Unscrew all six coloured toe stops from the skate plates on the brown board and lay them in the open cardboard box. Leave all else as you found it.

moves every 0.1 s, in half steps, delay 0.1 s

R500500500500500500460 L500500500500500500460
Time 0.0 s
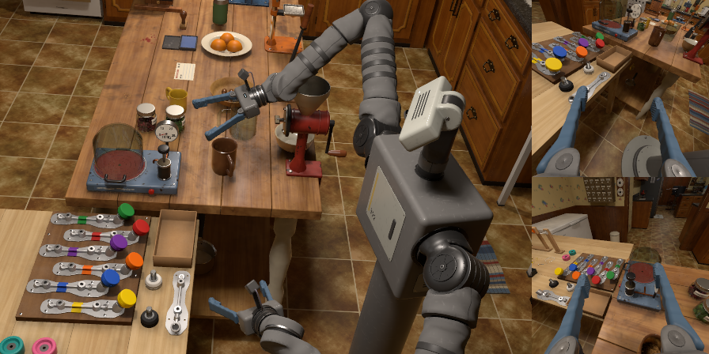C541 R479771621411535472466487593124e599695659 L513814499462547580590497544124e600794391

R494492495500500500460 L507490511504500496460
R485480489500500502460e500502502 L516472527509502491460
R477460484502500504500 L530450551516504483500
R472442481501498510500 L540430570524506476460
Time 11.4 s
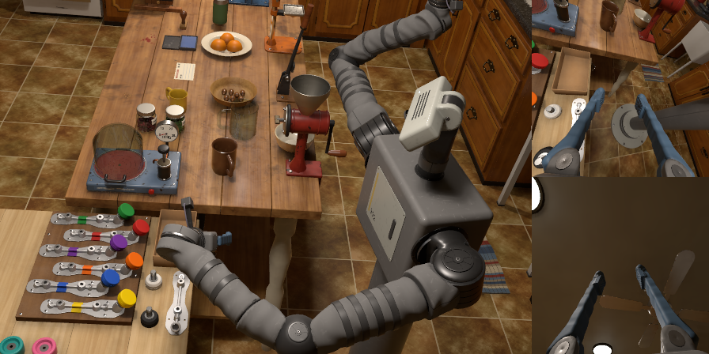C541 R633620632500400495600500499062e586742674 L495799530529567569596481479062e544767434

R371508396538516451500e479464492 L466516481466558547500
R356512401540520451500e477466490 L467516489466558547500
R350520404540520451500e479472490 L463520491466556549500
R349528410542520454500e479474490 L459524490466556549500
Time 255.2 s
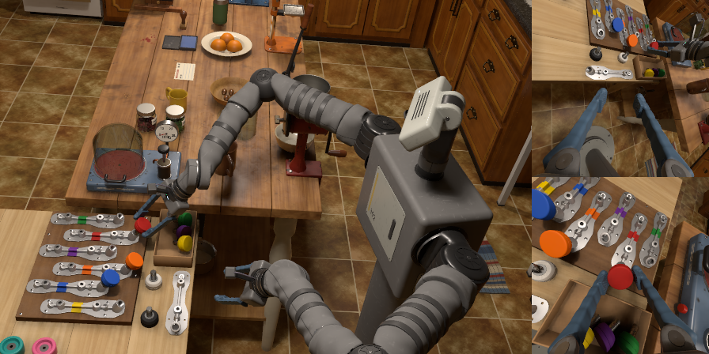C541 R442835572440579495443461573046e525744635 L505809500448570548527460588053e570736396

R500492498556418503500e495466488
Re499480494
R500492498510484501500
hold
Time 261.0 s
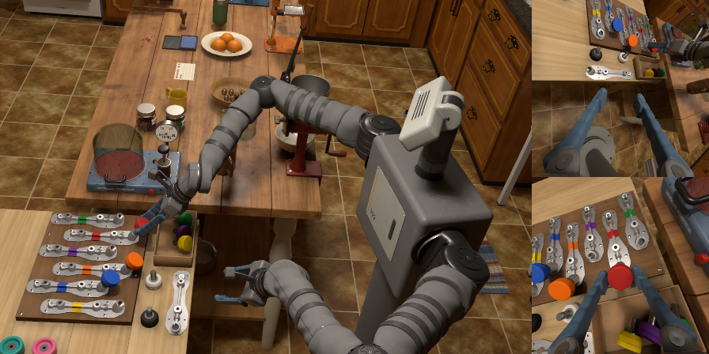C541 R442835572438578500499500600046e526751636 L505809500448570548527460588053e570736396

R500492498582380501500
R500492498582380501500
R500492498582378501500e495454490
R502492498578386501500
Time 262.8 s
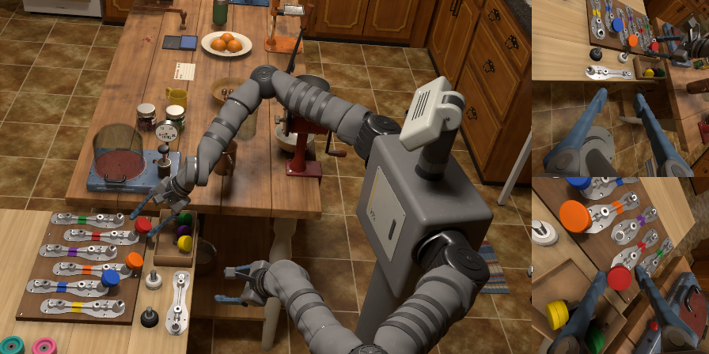C541 R442833572440580494429451550056e525742635 L505809500448570548527460588053e570736396

R500504502416622495500
R500504502416624497500
R500504502416624497500e500528500
R500504500414624496500e500524498
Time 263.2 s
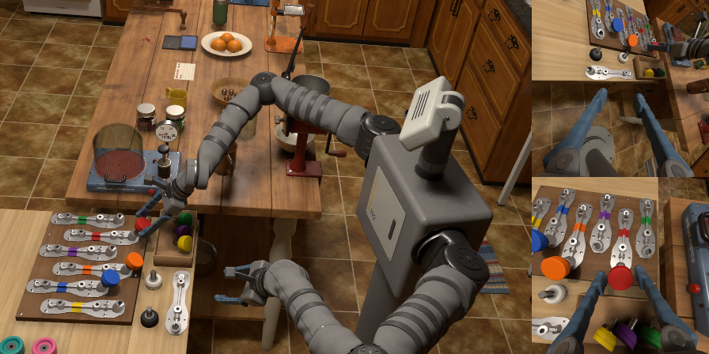C541 R442834572440580498485491598056e525748636 L505809500448570548527460588053e570736396

R500502500414622498500e500524500
R500502502414622498500e502524500
R500502502414622498500
R498502502414622498500
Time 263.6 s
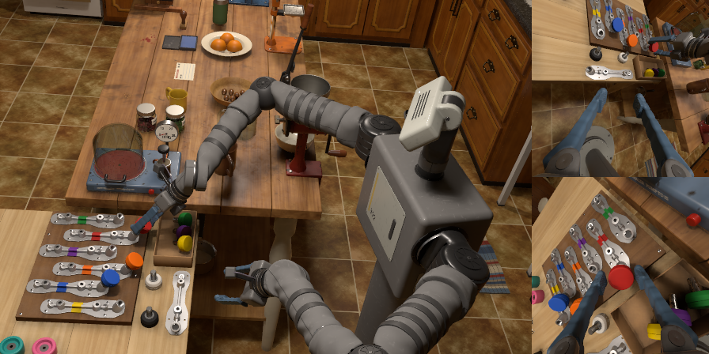C541 R442834572441581501552537577056e526752636 L505809500448570548527460588053e570736396

R500502500416622499500
R500500500416624499500
R500500500416624499500e500518498
R502502500416624499500e500516498
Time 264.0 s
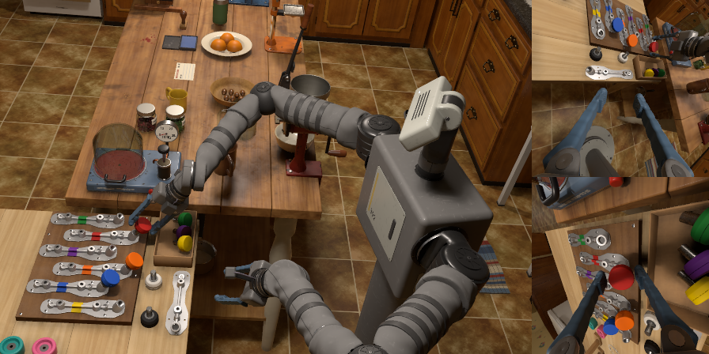C541 R442834572443582502582557500056e526757636 L505809500448570548527460588053e570736396

R500502500416624499500e502516500
R500500498416624499500e502518500
R500500500416624497500e504518502
R502500500416624497500e506516505
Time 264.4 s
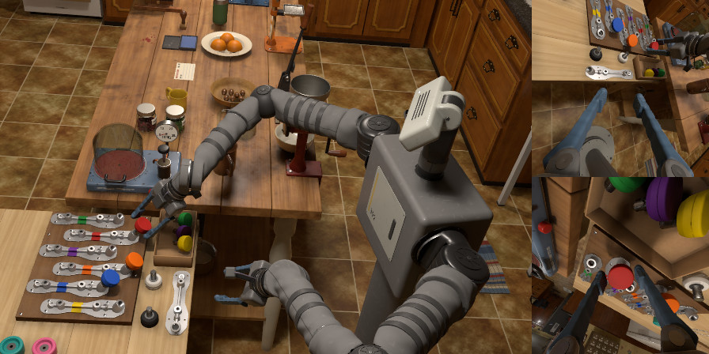C541 R442834572445584502553536423056e526760636 L505809500448570548527460588053e570736396

R500500500414622494500e507516507
R502500498418616495500e509516509
R500500498442582497500
R500500500468544499500
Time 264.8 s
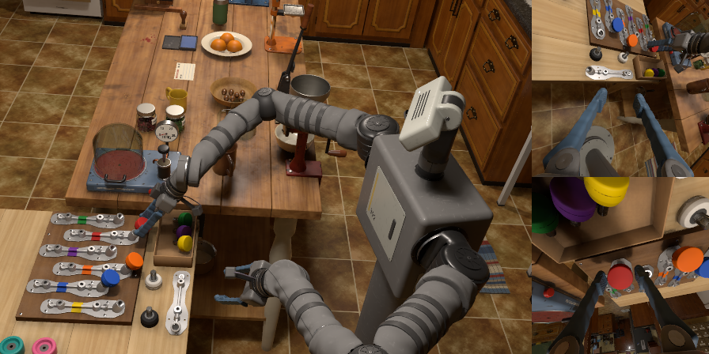C541 R442834572448585498488491401056e527762637 L505809500448570548527460588053e570736396

R500500500
hold
R500500500500500500500
hold
R500500500502498500481
hold
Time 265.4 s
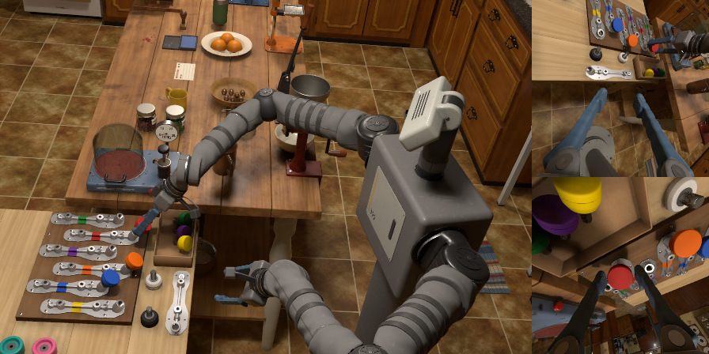C541 R442834572448585497476482405056e528763638 L505809500448570548527460588053e570736396

R500500500506490501500
R500500500514482499500
R500500500530458501500
R500500500552426501500
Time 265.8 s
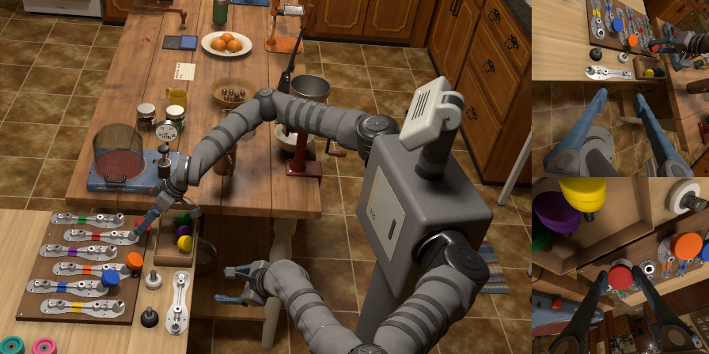C541 R442834572448585498481486403046e528763637 L505809500448570548527460588053e570736396

R500500500570400500500
R500500502580386501500e487480487
R500500502582382501500
R498500502584382501500
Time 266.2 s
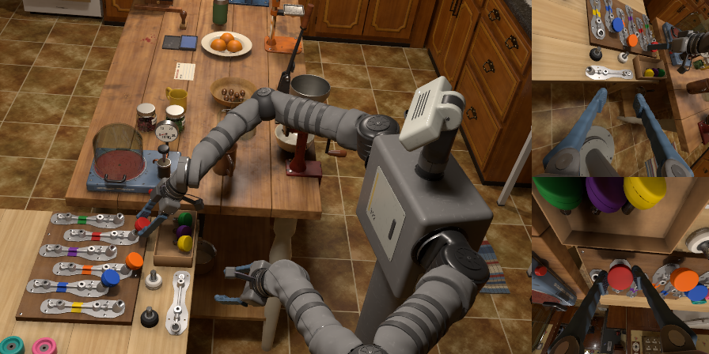C541 R442834572448585501530520407046e526761636 L505809500448570548527460588053e570736396

R498498502584382501500
R498498502584380501500
R498498502584380501500e496480500
R498496502584380501500e498476502
